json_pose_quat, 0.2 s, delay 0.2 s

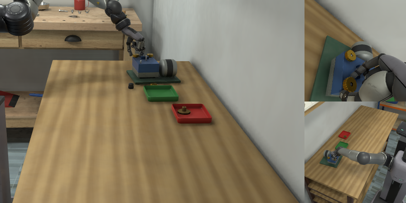R 196 -597 89, 1 0 -100, -31 -95 -1, 17, tips 13 19 104, 13 60 106, 5 37 54, -8 35 48. Base. Camera -1633 -618 549, 94 -3 -34, -1 -100 4
{"arm": {"position": [0.196, -0.597, 0.089], "rotation": [0.003, -0.988, 0.155, -0.006], "gripper": 0.017, "thumb": [0.013, 0.019, 0.104], "index": [0.013, 0.060, 0.106], "middle": [0.005, 0.037, 0.054], "ring": [-0.008, 0.035, 0.048]}, "base": [0.000, 0.000, 0.000]}

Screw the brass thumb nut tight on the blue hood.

{"arm": {"position": [0.194, -0.597, 0.088], "rotation": [0.001, -0.984, -0.176, -0.001], "gripper": 0.018, "thumb": [0.013, 0.019, 0.105], "index": [0.013, 0.060, 0.105], "middle": [0.005, 0.037, 0.062], "ring": [-0.008, 0.034, 0.054]}}
